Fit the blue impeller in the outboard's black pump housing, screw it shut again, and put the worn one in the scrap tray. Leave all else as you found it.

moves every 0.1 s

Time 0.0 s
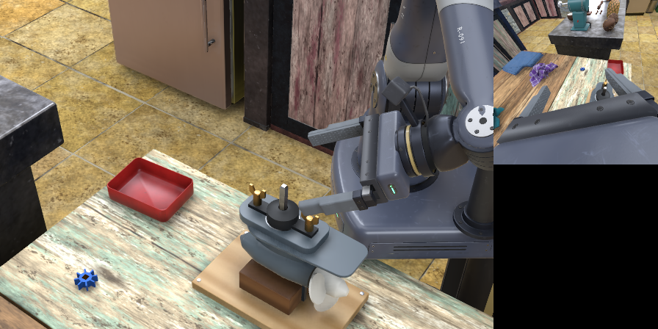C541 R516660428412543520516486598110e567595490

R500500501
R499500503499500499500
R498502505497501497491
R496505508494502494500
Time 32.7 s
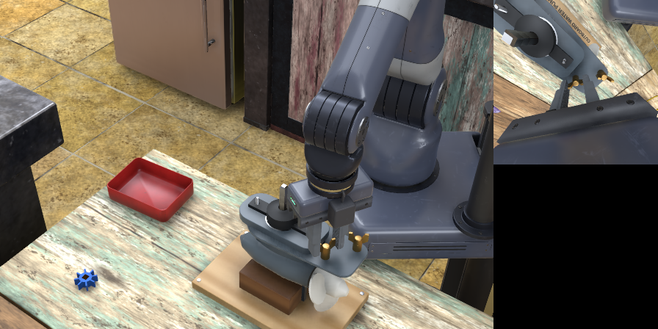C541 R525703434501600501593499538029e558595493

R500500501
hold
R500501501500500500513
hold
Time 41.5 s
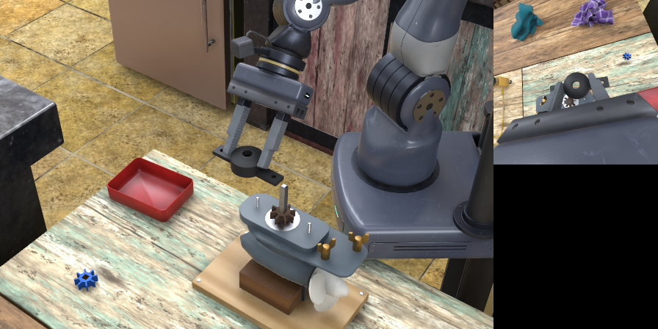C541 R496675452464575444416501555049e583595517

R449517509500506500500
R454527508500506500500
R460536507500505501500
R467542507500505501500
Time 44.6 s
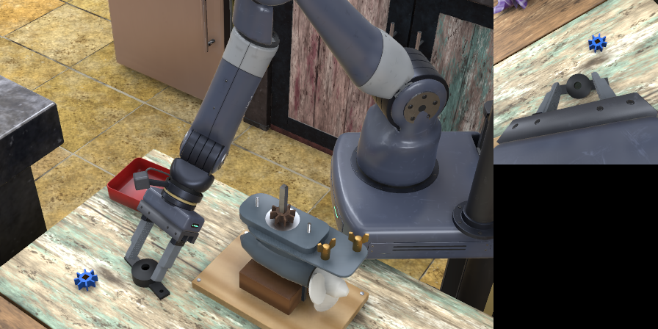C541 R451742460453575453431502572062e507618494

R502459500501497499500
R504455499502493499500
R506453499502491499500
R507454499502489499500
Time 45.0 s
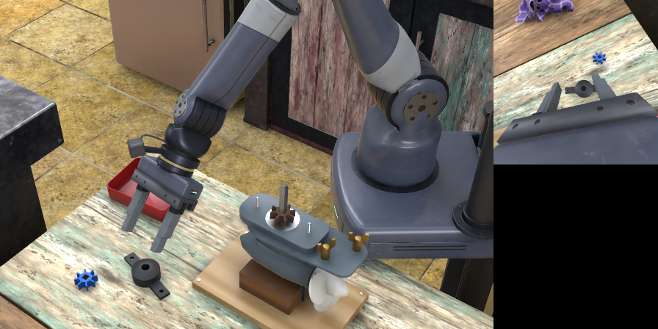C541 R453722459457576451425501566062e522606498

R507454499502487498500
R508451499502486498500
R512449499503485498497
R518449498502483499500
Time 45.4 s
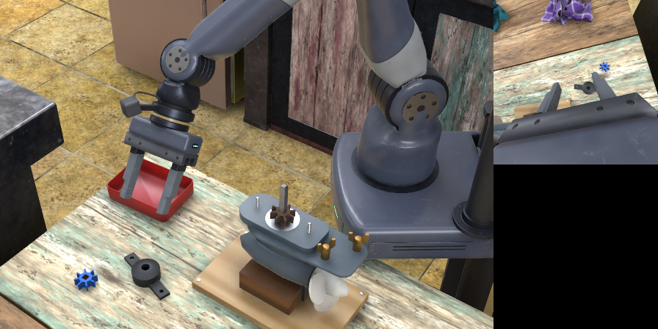C541 R455703458468578447415500552062e536599503

R525453497501482499500
R533458495500481499500
R541467493499481499500
R548476492498481500500
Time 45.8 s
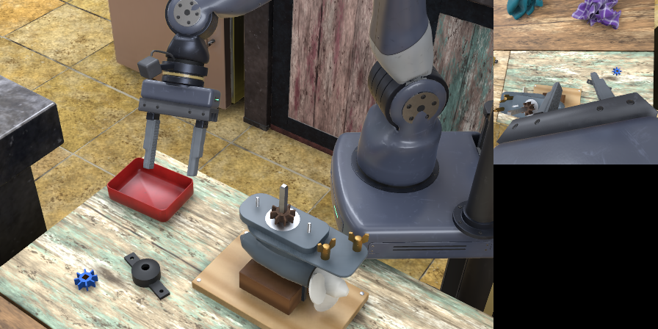C541 R470683456486580441403501525059e550595506

R553485491497482500500
R556493491497484500497
R557498491496485500500
R557499491496485500500
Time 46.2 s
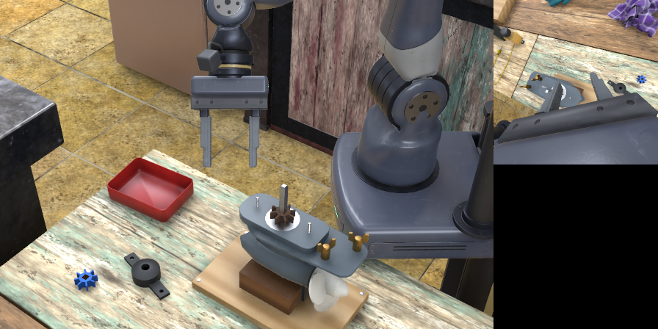C541 R493679452500577436400501501056e565593509

R551506492496486500500
R537520494497490500500
R522533497498494500500
R509541499
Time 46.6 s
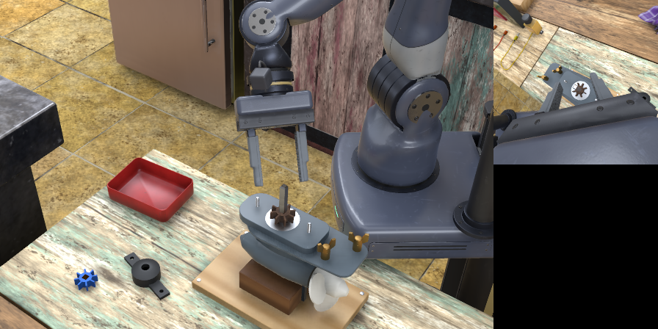C541 R510687449510575434401500485056e568593510

R502539500
R500530501
R500520501
R500511501
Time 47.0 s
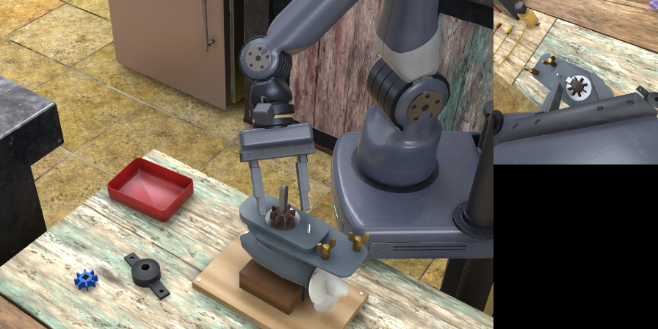C541 R511700449510574434401500485056e558594506

R500506501
hold
hold
hold
R500499501500500500460
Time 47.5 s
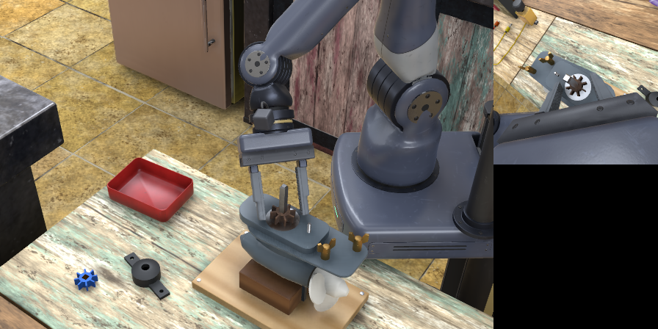C541 R511702449510574434401500485056e556594506

R500499500500500500460
R500500500500500500460
R500500501500500500460
R500500501500500500490
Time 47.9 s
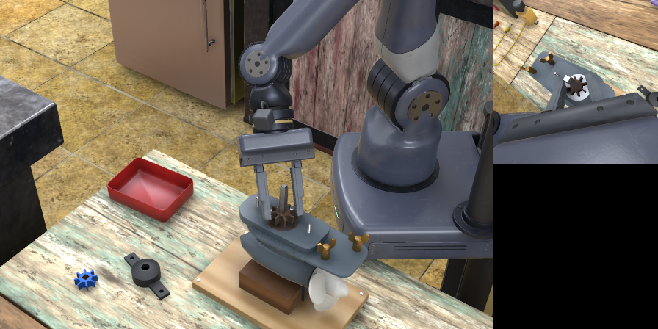C541 R511702449510575434401500485039e556594506

R500500501500500500490
R500499501500500500490
R500497501
R500493501
R500489501
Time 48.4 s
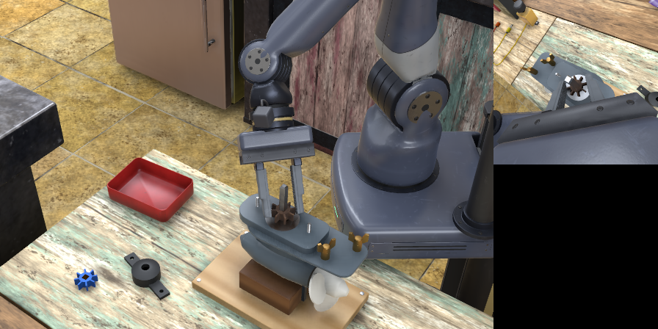C541 R511700449510575434401500485039e557594506

R500487501
R500487501
R500488501
R500490501
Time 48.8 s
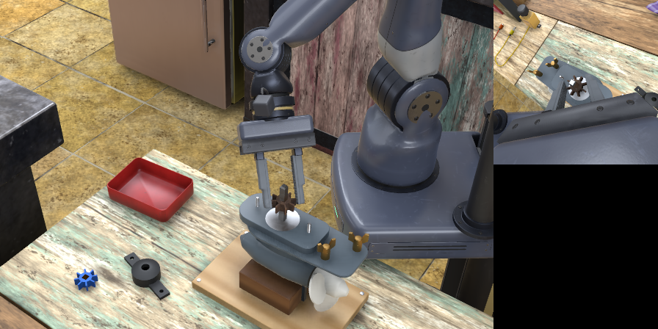C541 R511695449510575434401500485039e562593508

R500494501
hold
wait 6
R500494501
R500486501
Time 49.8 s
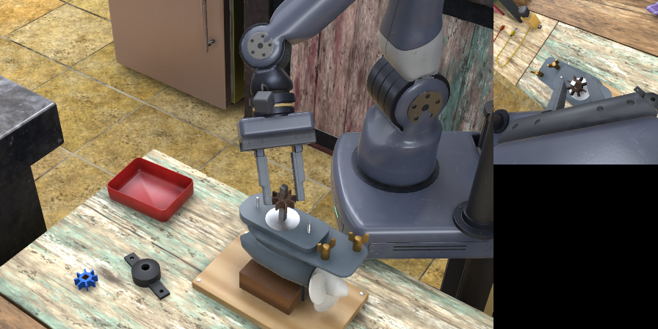C541 R511693449510575434401500485039e564593509

R500473501
R498465503500501500500
R488468513501505500500
R475479524502509499500
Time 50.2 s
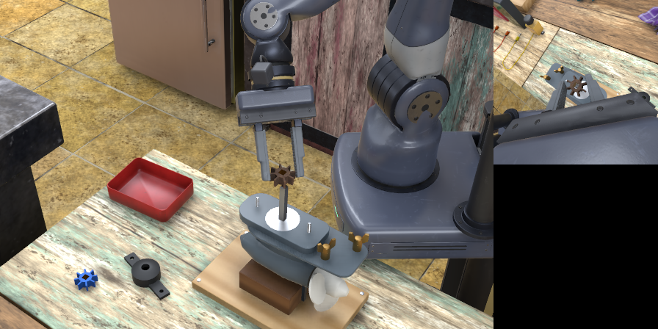C541 R510683450509575434401500486039e572593511

R466495532504513499500
R461508536505516499500
R460516537504517500500
R461521537503518500500
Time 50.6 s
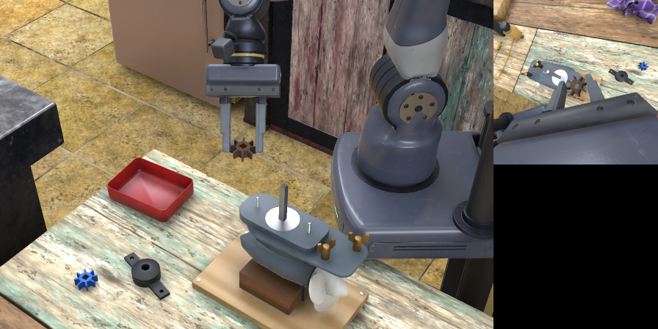C541 R493682466495578438400502510039e567593510

R462525536503518500500
R464528535502518500500
R465532534501519500500
R466534533501519501500
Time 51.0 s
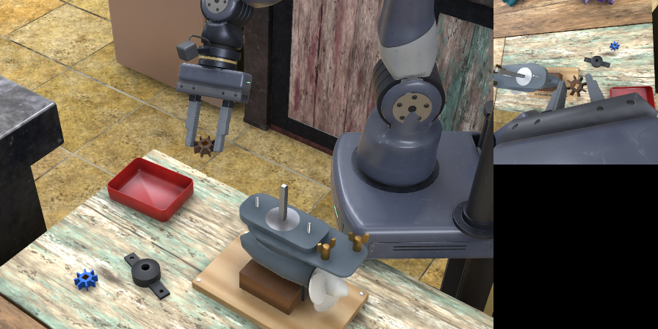C541 R477694481480580443407502536039e554594511

R467536532501518501500
R468536531500518501500
R468537530498518502500
R468537530498517502500
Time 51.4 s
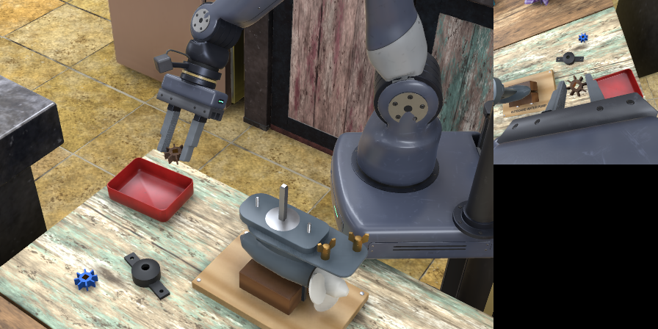C541 R463709494464578449419501559039e537598515

R469537530497517502500
R470537530497517503500
R473539528497516503500
R478540523497513502500
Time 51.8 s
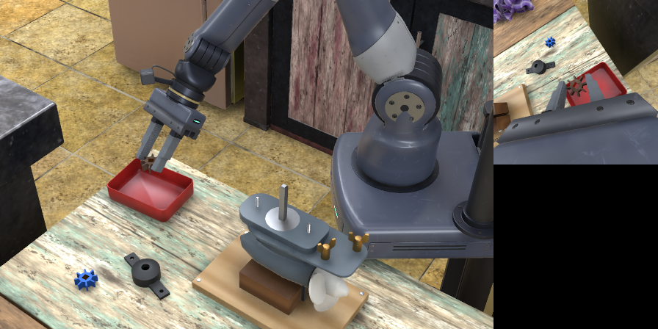C541 R450725507450574456436503576039e519608522

R487541514498508501500
R494540507499504501500
R499535502
R501527500
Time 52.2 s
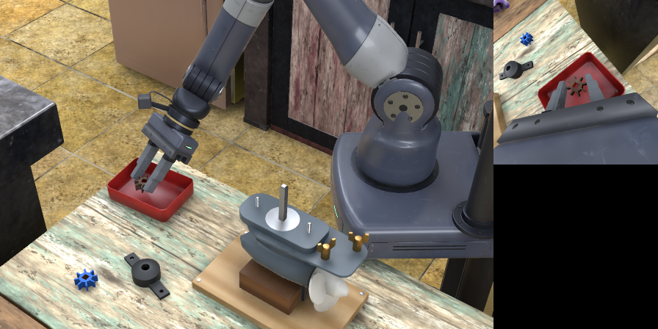C541 R446742511446573458442504581039e505620528

R501516500
R501507500
R501502500
hold
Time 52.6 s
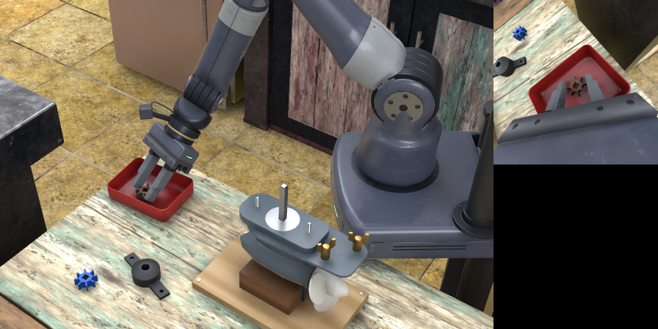C541 R446746511446572458442503581039e502623528

hold
R501501500500500499513
hold
R501500499
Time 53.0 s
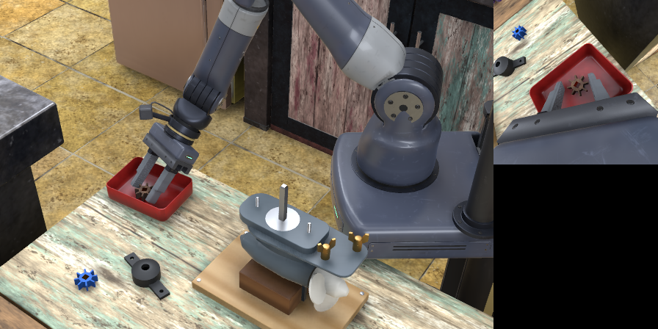C541 R446746511446573458442504581049e502623528

hold
R501496500
R501490500
R500478498500499500500
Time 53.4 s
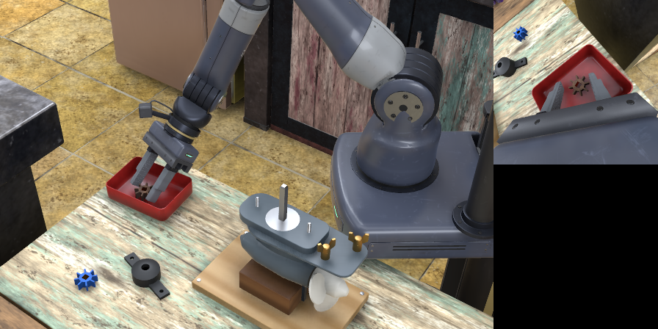C541 R446744511446573458442504581052e503622528

R499465494500498500500
R495466483501493500500
R489480468502487499500
R485493457502482498503
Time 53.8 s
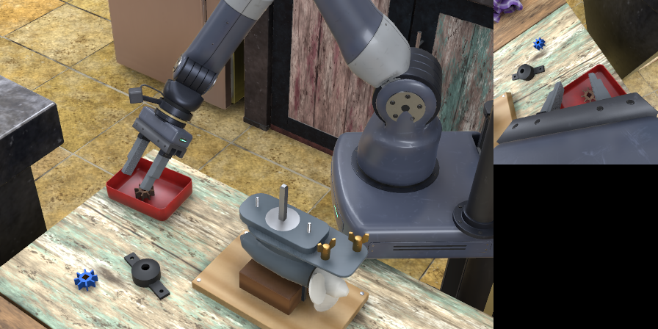C541 R443733504451574454434503575052e510615522

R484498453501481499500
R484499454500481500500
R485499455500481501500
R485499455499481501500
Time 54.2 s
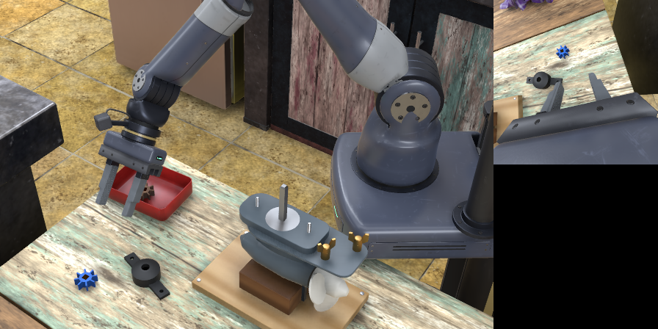C541 R436732483467575443415502553052e504619513

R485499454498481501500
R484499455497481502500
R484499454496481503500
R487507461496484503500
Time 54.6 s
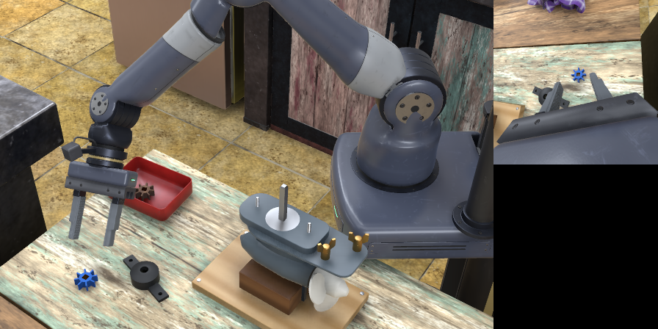C541 R429732463483573433404501526055e496628505

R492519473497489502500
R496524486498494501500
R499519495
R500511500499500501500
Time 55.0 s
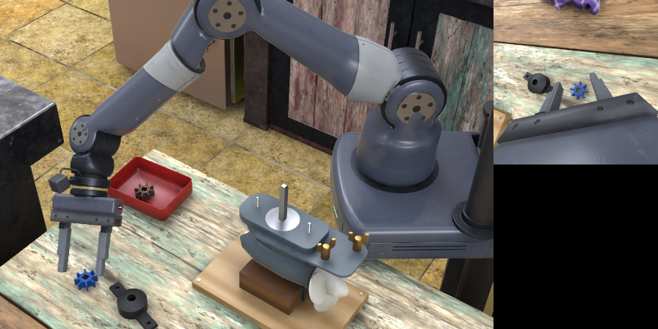C541 R426741455490571430401501515055e489638502

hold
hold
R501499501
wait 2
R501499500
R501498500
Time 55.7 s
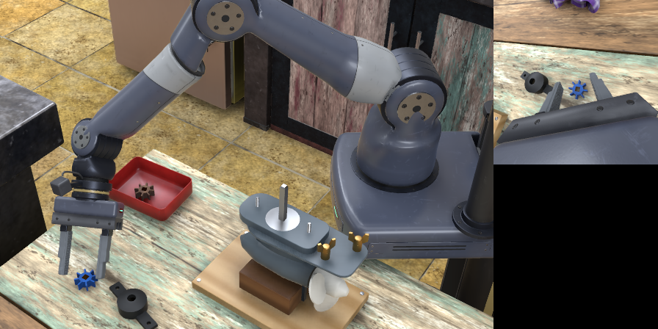C541 R426742455489570430401500515055e489639502

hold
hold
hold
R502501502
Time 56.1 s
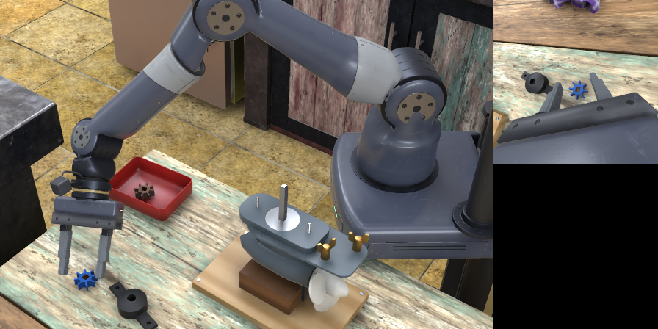C541 R426742455489570430401500515055e489638502

R502504504
R502508504
R502510502
R501508501
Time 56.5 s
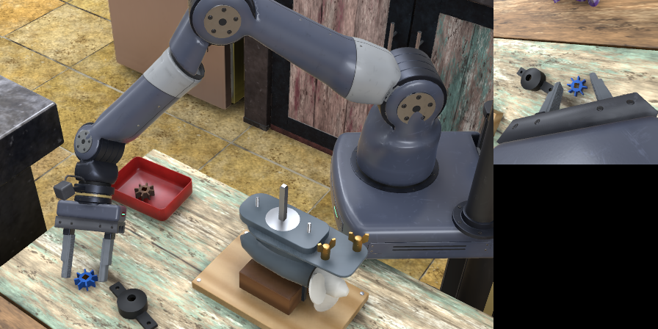C541 R426745456489570430401500515055e488640502

R501505501
R501502501
hold
hold
R501499500500500500460
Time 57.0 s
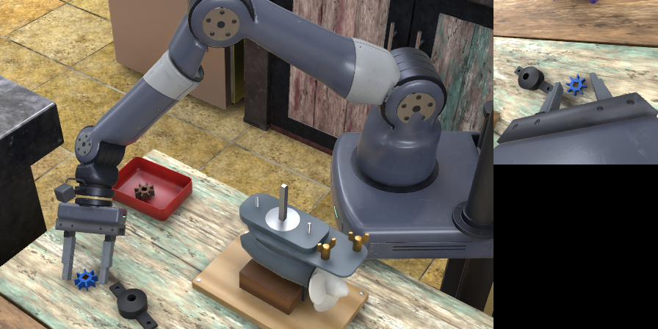C541 R426747457489570430401500515055e487641502

R501499500500500500460
R501499500500500500460
R501499501500500500460
R501499501500500500490
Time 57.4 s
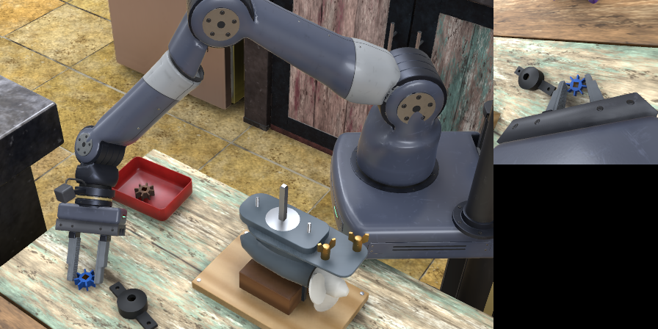C541 R426747456489570430401500516037e487641502

R500499500500500500490
R500498500500500500490
R501493500
R501485501
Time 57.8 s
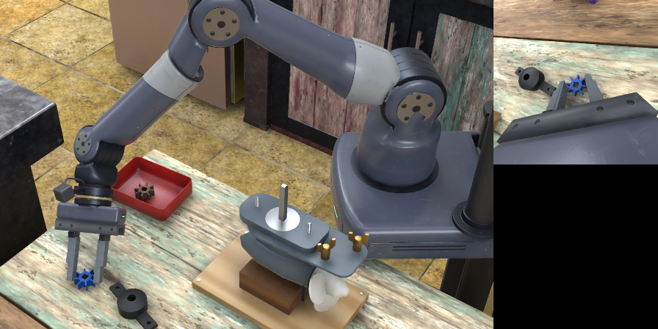C541 R426746456489570430401500516037e487641502

R502472501
R504461501
R512456500
R523458498
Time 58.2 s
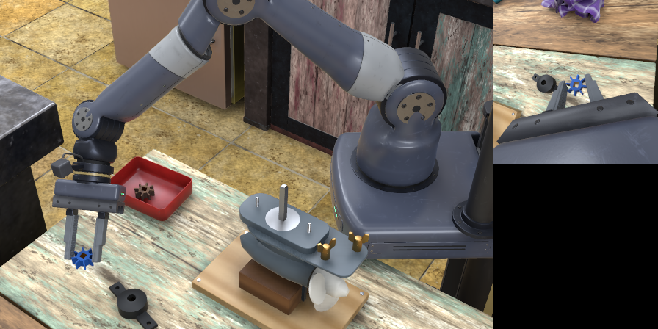C541 R428731456489570430401500516037e494630503

R531460498500501500500
R536462498
R538463498500501500500
R539464497
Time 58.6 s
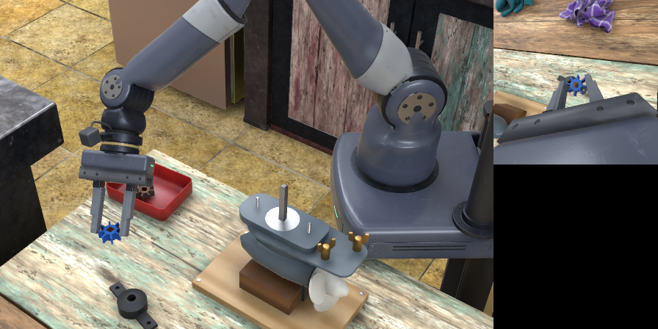C541 R441717455488570430401500517037e510614503

R539464497500501499500
R539464498
R539465498500501500500
R540466498
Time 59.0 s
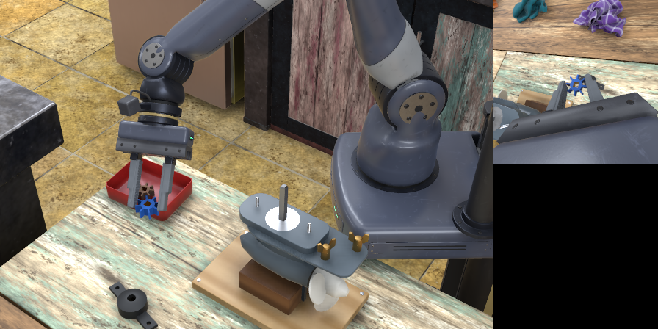C541 R458701454487571430402500519037e530602504

R541467497
R542469497499501499500
R543472497
R545475497500501500500
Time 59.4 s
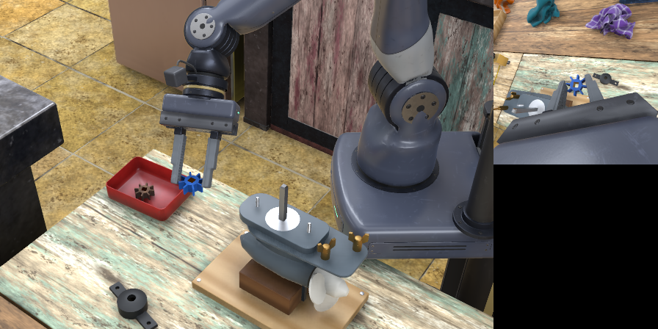C541 R478686452485570430402500521037e552595507

R547479497
R549483497500501500500
R550487497
R548491497
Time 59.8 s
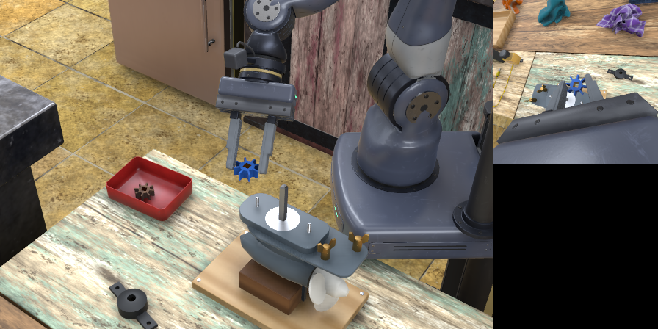C541 R499679450483570431403499523037e577594513

R536502498500500499500
R522512499
R509513500
R502509500
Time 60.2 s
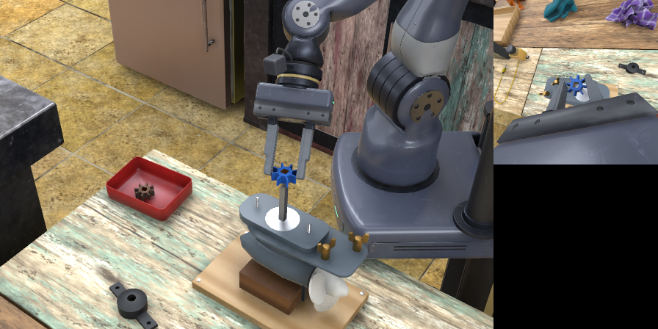C541 R510682449484570431403500523037e585595517

R500505501
hold
hold
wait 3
R499500500
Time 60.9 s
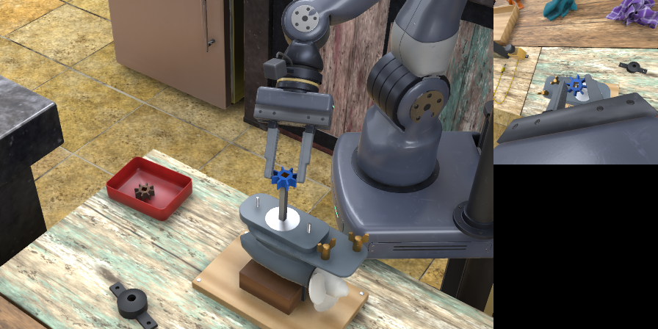C541 R510683449484570431403500523037e584595517

hold
hold
hold
R499501501
R499502501499501499500
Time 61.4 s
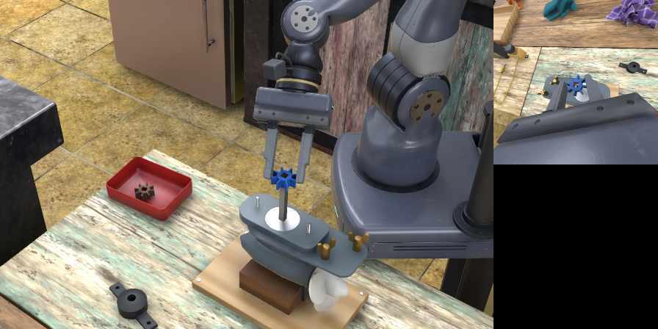C541 R510683449484570431403500523037e584595517

R500504501
R500507501
R500513500
R500518500
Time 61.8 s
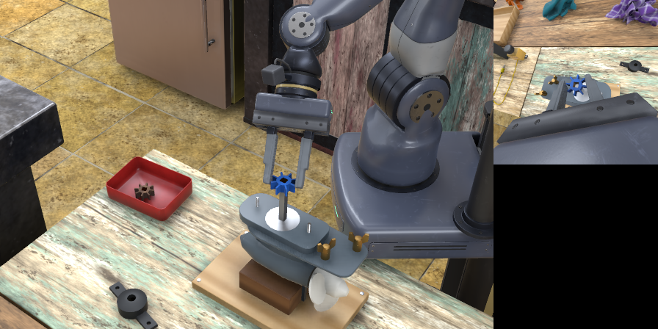C541 R510687449484570430403501524037e581595516

R500522501
R499524501
R499525501
R500524501
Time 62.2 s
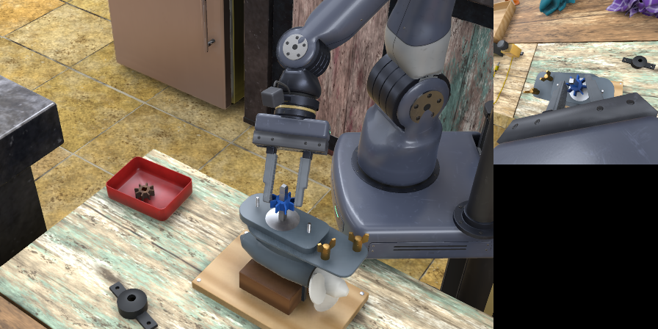C541 R510695449484570430403502524037e572593512

R500519501501500500500
R500514501
R499509501501500500500
R500505501
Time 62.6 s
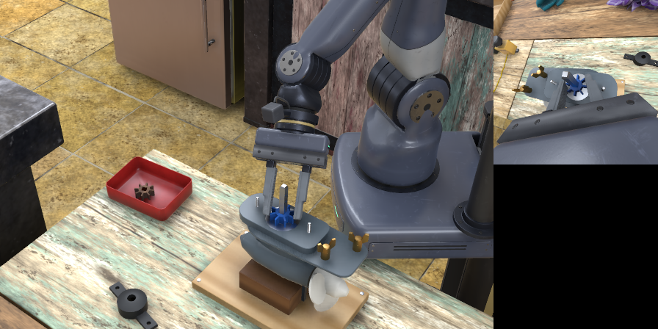C541 R510702449484570430403501523037e565593509

R500506501
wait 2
R500503501
R500501501500500500515
R500500501
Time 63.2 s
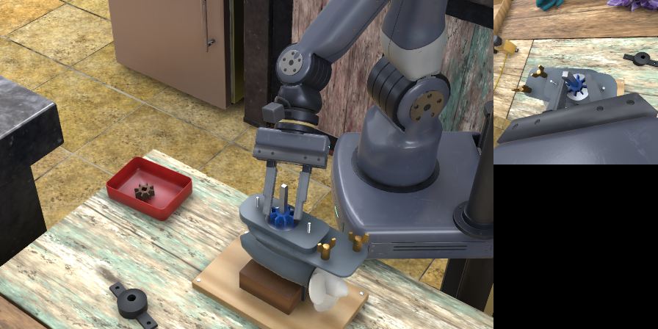C541 R510702449483570430403500523037e566593509

hold
R500499500
R500498500
R500494500
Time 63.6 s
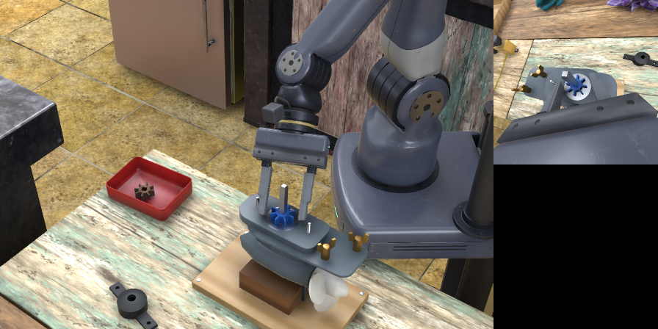C541 R510702449483570430403500523052e566593509

R500486500
R500475501
R500465501
R499460501
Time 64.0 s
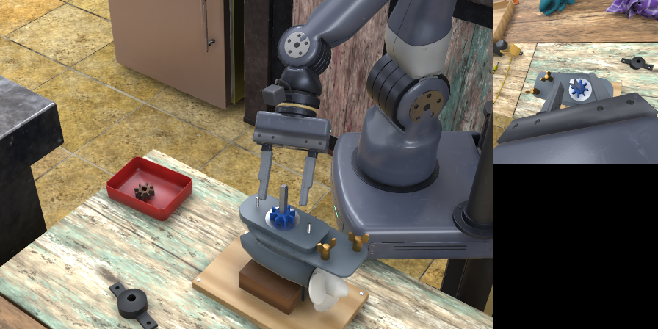C541 R510694449483570430403500524052e577594514

R496460500
R480471498501503499500
R462483495501505499503
R450494494501506499500
